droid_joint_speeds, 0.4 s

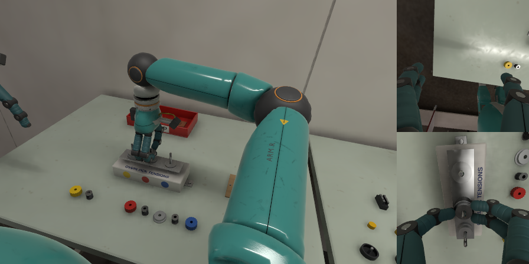R joints 128 47 -78 94 102 -92 -97, 508 -28 74, 1 -2 -100, -99 12 -1, 23, tips 0 -20 130, 12 20 131, -12 19 131. L joints 151 98 -96 113 -64 101 -44, 430 318 180, 0 0 -100, 0 -100 0, 126, tips 0 75 145, 12 -74 147, -12 -74 147. Torso joints 339. Base. Camera 27 -204 482, 83 9 -55, 15 -99 6

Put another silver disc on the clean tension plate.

[-0.04, 0.00, -0.01, 0.02, -0.03, 0.03, 0.01, 0.94, 0.000, 0.000, 0.000, 0.000, 0.000, 0.000, 0.000, 0.000, 0.000, 0.00, 0.00, 0.00, 0.00, 0.00, 0.00, 0.00, 0.00, 0.000, 0.000, 0.000, 0.000, 0.000, 0.000, 0.000, 0.000, 0.000, 0.000, 0.000, 0.000, 0.000]
